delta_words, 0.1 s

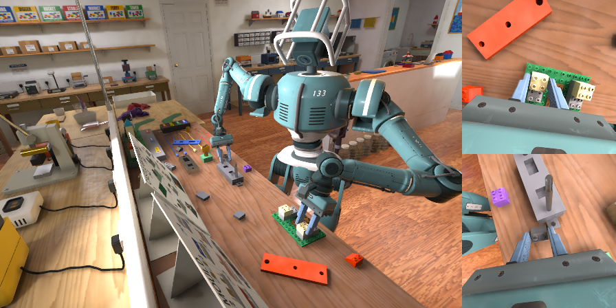R -60 560 1061, 17 80 -58, -95 -1 -30, 36. L 195 537 551, -29 95 -13, -43 -1 90, 36. Base. Camera 583, -3 45 89, 100 6 0

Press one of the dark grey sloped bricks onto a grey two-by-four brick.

R right 0 close 36 L right 0 B500500500
